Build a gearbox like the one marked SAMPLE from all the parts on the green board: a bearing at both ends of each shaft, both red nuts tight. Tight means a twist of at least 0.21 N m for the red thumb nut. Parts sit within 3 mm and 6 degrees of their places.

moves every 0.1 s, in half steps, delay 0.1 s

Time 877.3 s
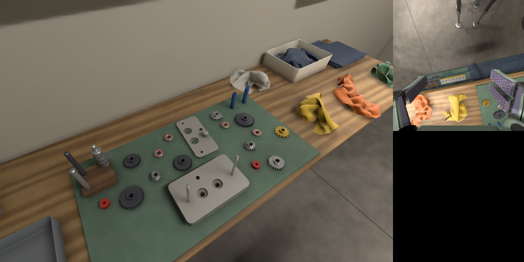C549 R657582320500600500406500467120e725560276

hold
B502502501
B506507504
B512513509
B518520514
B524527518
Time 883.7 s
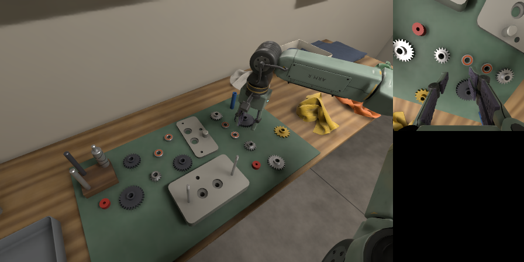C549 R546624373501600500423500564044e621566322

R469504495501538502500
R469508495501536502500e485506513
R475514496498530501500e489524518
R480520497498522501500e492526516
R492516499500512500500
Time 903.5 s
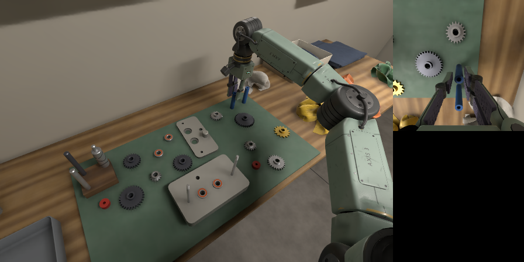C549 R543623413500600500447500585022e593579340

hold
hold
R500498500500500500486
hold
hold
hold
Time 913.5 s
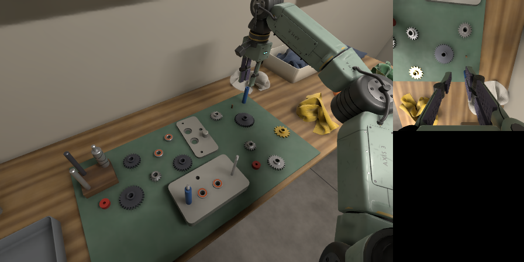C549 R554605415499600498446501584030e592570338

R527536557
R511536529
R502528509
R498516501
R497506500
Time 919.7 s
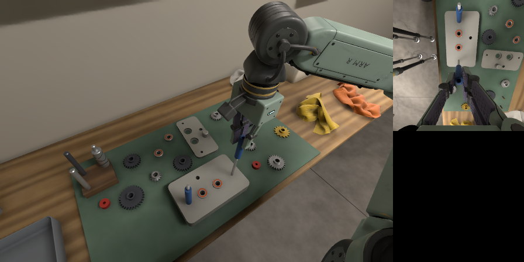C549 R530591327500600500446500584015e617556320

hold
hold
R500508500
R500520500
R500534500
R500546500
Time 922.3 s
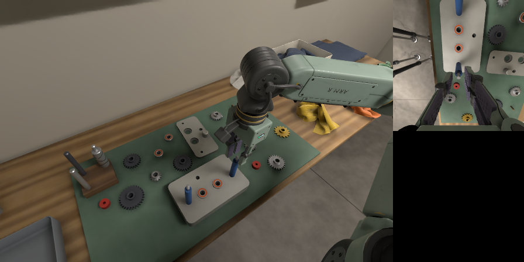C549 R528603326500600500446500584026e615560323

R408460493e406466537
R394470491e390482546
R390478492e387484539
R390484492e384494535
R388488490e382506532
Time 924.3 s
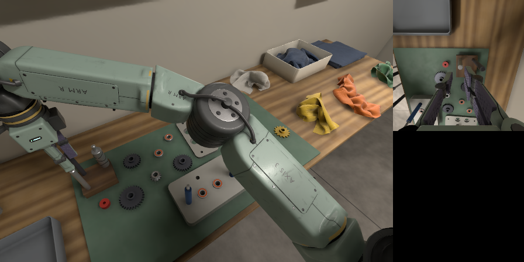C549 R421600317501600499446501584026e508562314

R501518504
hold
R500504500
hold
hold
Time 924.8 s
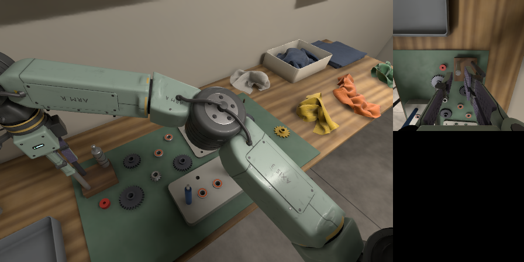C549 R421604317500600500446500584026e509563316

hold
R499506498
R500514497
R500528497
R500536500
R500534500
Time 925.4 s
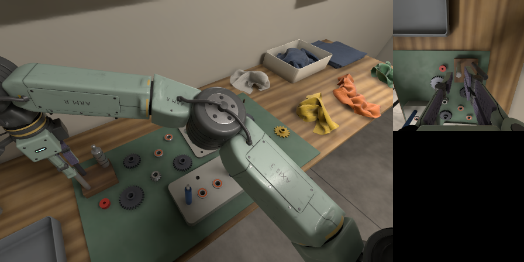C549 R421608316500600500446500584026e510565317

R500526500500500500493
R502514499
R500508500
hold
hold
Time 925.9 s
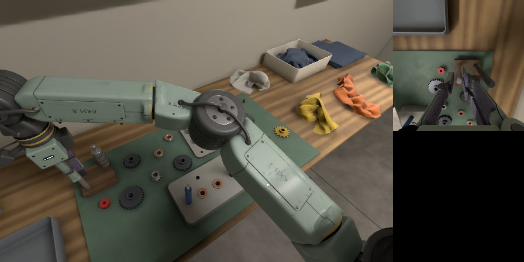C549 R421612316500600500446500584019e510567318

R500500500500500500482
hold
hold
hold
hold
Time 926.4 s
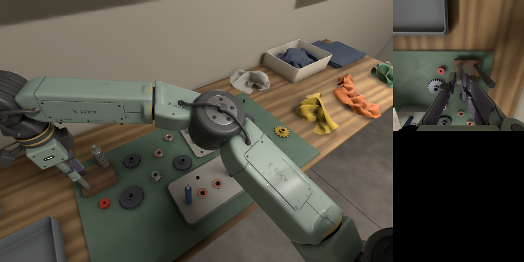C549 R421613316500600500446500584012e510566318

hold
R500496500
R500486500
R500468500
R506446498
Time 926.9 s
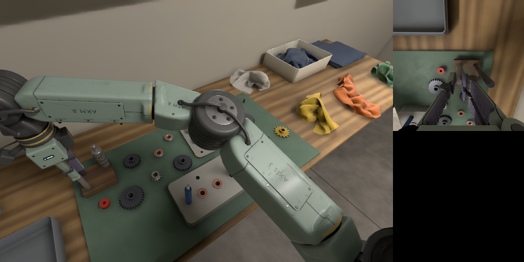C549 R421612317500600500446500584012e510566318

R515430497
R542424496
R569422496
R591432495
R601440495
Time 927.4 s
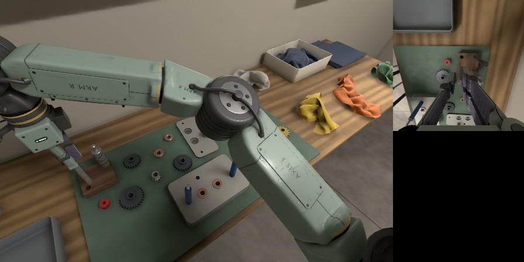C549 R432593316499600500446499584012e521555321

R604450493
R607456493
R611462493e589494534
R614466493e589506534
R614474493
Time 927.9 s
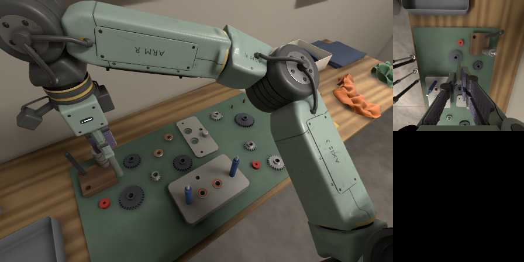C549 R459581314499600501446499584012e546550330

R614480493
R618486492
R617496493
R617510493
R610526494e609516499
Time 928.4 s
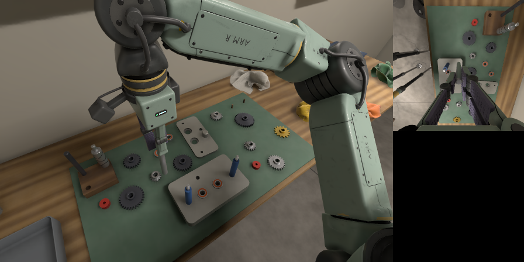C549 R489578313499600501446499584012e573552334

R592552494e599526499
R568574495
R538588497
R514590499
R503566500
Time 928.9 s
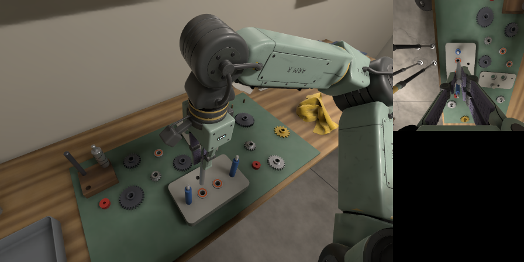C549 R507595312500600500446500584012e590561336

R500540500
R500516500
hold
hold
hold
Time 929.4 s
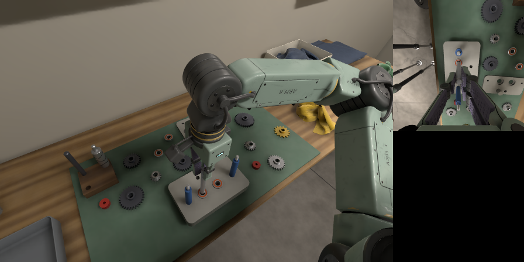C549 R507602312500600500446500584012e591564336

R500500500
R500504500
R500508500
R500510500
R500510500
R500510500
R500510500
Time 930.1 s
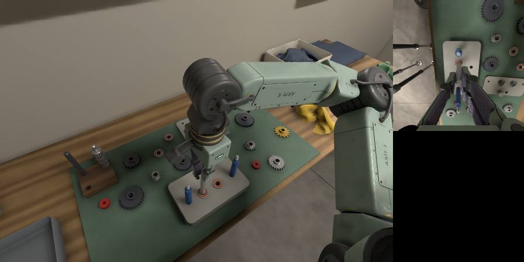C549 R507604312500600500446500584012e591565337

R500510500
R500510500
R500510500
R500510500
R500510500
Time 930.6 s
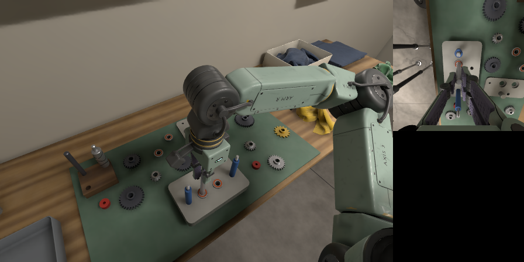C549 R507608312500600500446500584012e591567337

R500510500
R500510500
R500510500
R500508500
R500506500
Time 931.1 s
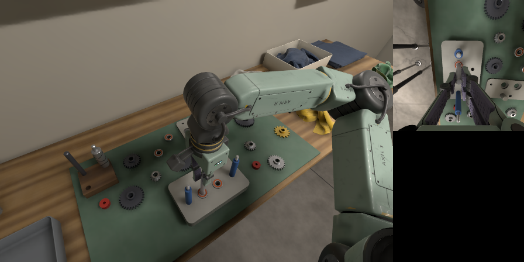C549 R507610312500600500446500584012e591568338

hold
hold
hold
R500500500500500500514
R500500500500500500509
hold
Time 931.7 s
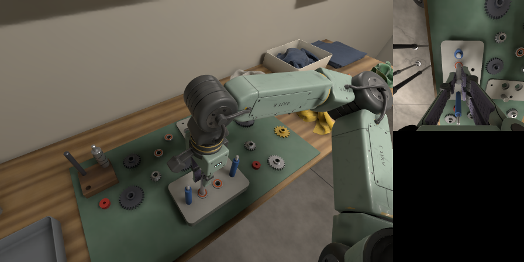C549 R507611312500600500446500584012e591568338

hold
hold
hold
R500494500
R500484500
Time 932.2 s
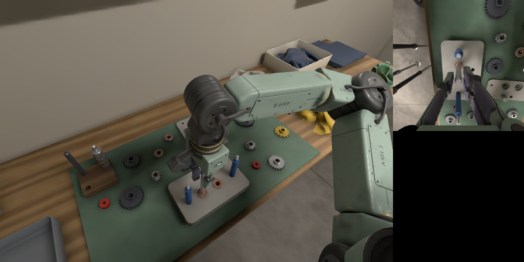C549 R507611312500600500446500584021e591568338

R496466501
R487448502
R462440506500500500505
R429444512
R403454520
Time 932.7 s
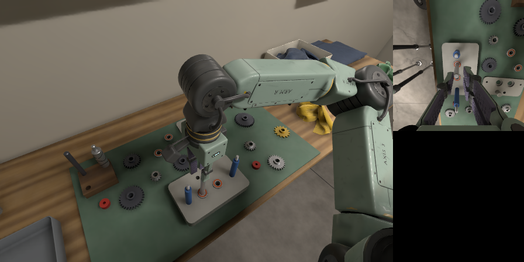C549 R501600313500600500446500584025e583561337

R394468521
R389474522
R388482520
R384486521
R385490523
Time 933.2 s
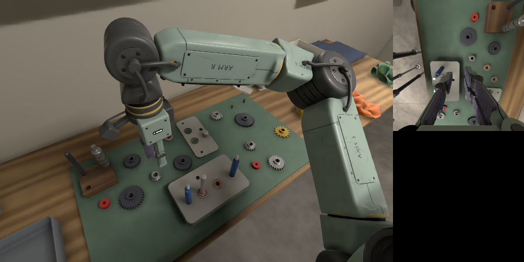C549 R473592318501600499446501584026e555556335

R383492524
R383496524
R385502523
R385506523
R385508523
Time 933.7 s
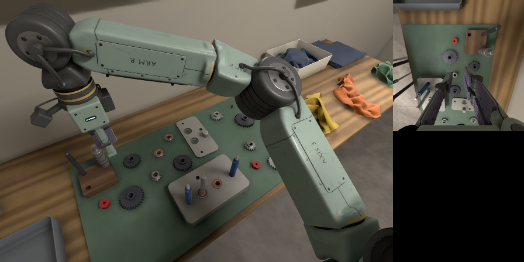C549 R447590323501600499446501584026e532556328

R391512521
R400516519
R419520518
R435524516
R451528511
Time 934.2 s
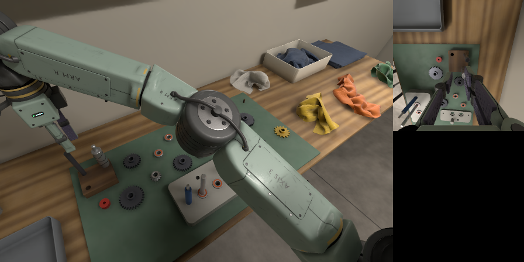C549 R419594327501600498446502584026e499563303

R469532505
R486532505
R496522505
R500512503
hold
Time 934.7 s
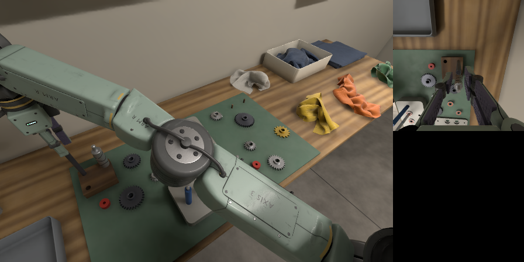C549 R414600329500600500446500584026e495566300

hold
hold
R499508498
R499516496
R500528497e516502525
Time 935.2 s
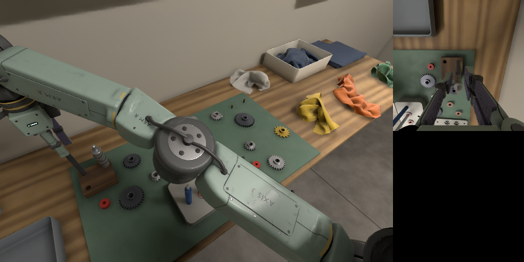C549 R414601328500600500446500584026e496567302

R499534498
R500532500
R500526500500500500492
R501514502
R500508500
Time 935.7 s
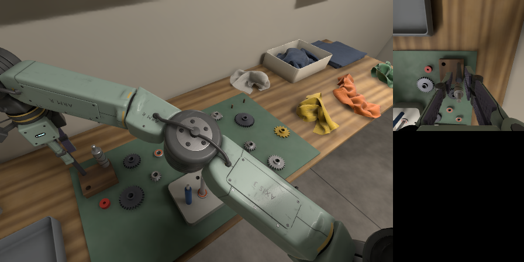C549 R414609328500600500446500584025e499568307

hold
hold
R500500500500500500482
hold
hold
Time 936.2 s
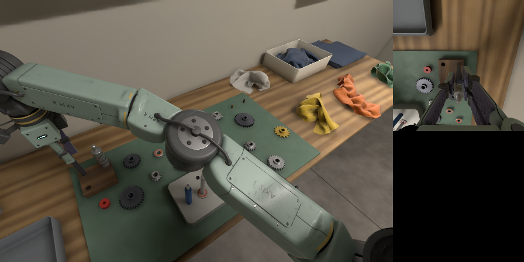C549 R414609328500600500446500584013e499568307

hold
hold
hold
R500498500
R500486500
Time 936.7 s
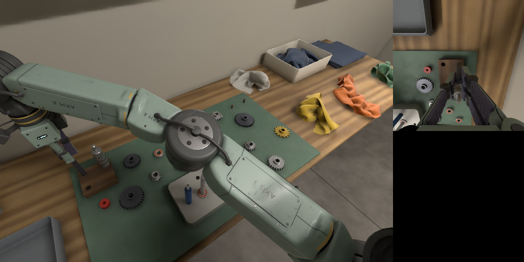C549 R414609328500600500446500584012e499568307

R500472500
R503452498
R510442497
R533442498
R559448496
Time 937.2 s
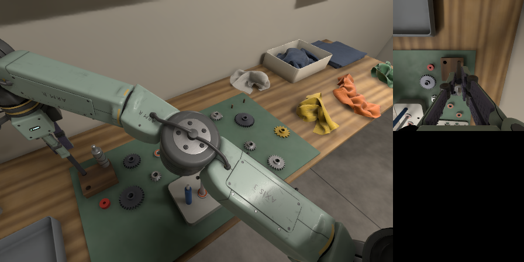C549 R415600328500600500446500584012e500563305

R585458494
R600468491
R609476489
R612480490
R611484488
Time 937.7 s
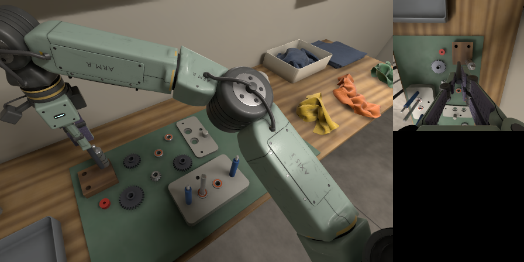C549 R438591326499600501446499584012e528553324

R613490489e610488541
R612492490e600510541
R612496490e600514535
R612496490
R613498489
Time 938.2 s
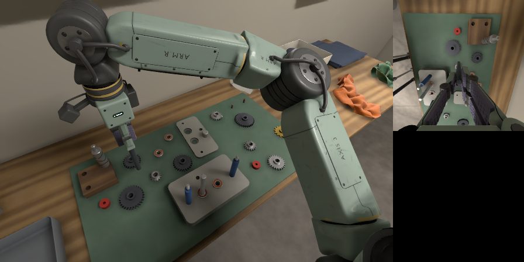C549 R464589324499600501446499584012e551553333

R613502489
R614504490
R614508490
R611510488
R609516489e608518485
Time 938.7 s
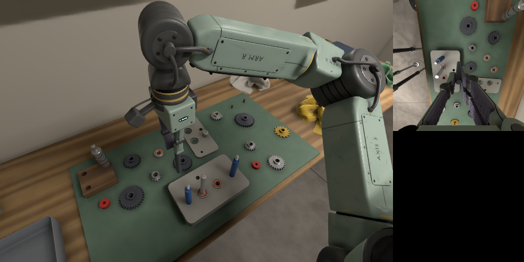C549 R493589321499600501446499584012e578555335

R606520489e607516476
R590526491
R567532493
R538532497
R514528499
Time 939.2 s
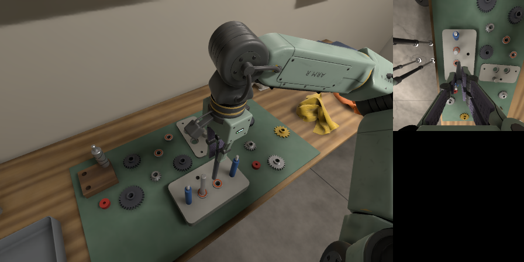C549 R518596319500600501446499584012e604562331

R502516499
R499506498
hold
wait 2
R500502500
R500506500
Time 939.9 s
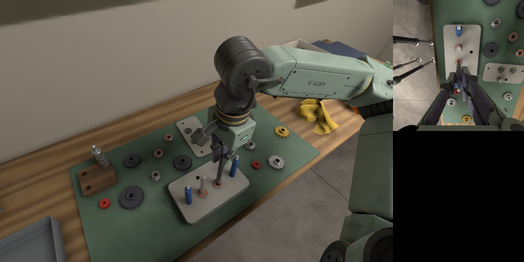C549 R518599319500600500446500584012e604563331

R500508500
R500510500
R500510500
R500510500
R500510500
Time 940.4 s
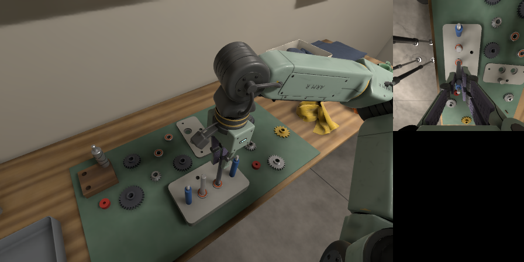C549 R518602319500600500446500584012e604564331

R500510500
R500510500
R500510500
R500510500
R500510500
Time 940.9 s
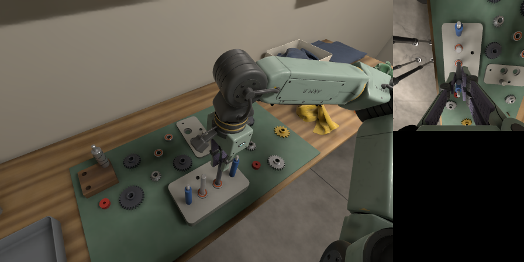C549 R518605319500600500446500584012e605566332

R500510500
R500510500
R500508500
R500508500
hold
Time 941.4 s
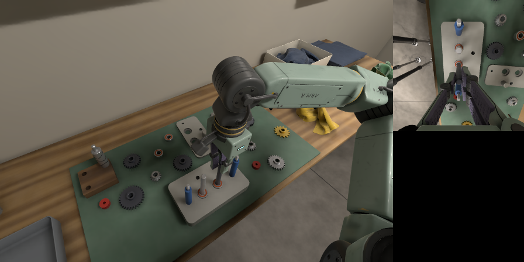C549 R518607319500600500446500584012e605567332

R500502500
hold
hold
R500500500500500500514
R500500500500500500509
hold
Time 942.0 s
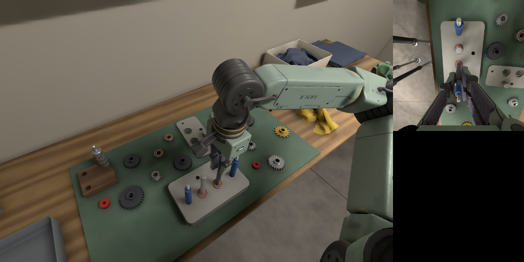C549 R518608319500600500446500584017e605567332

hold
R500496500
R500486500
R498472501
R491454502
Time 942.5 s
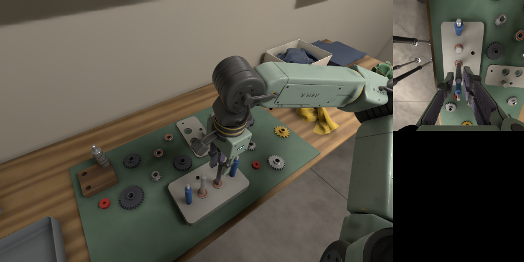C549 R518606319500600500446500584021e605567332

R475450503500500500515
R448464511
R420488517
R404514521
R397532521
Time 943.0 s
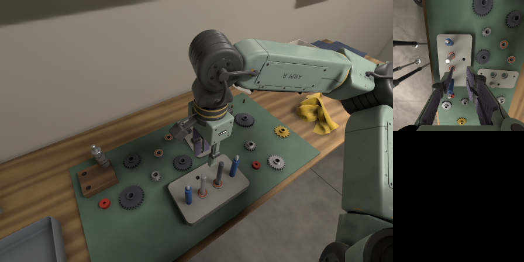C549 R503599322501600500446501584036e589560335

R397544521
R401550521
R405558520
R411566518
R419574515
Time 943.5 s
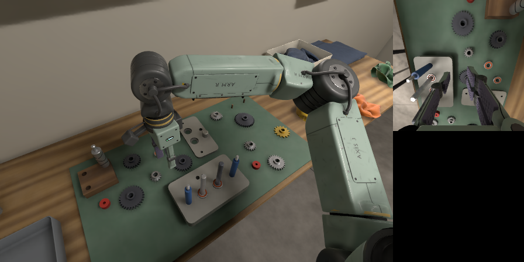C549 R478612327501600500446501584036e566563339

R438572513
R466562508
R490544503
R500524500
R500510500
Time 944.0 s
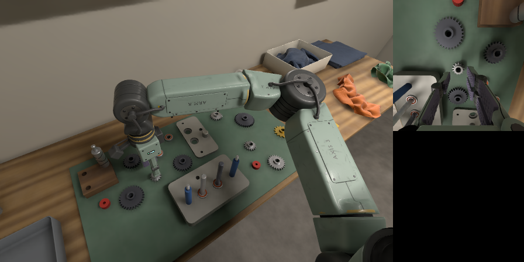C549 R469625329501600500446500584036e558569341

hold
hold
hold
R502508499
R502516499
R500528500
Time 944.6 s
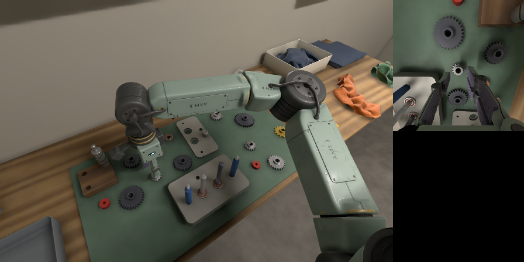C549 R469627328500600500446500584036e559571341

R500536500
R500534500
R500524500500500500492
R500514500
R500506500
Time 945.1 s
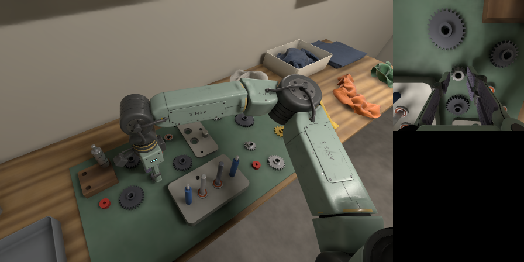C549 R469634329500600500446500584036e559574342

R500502500
R500500500500500500484
R500500500
hold
hold
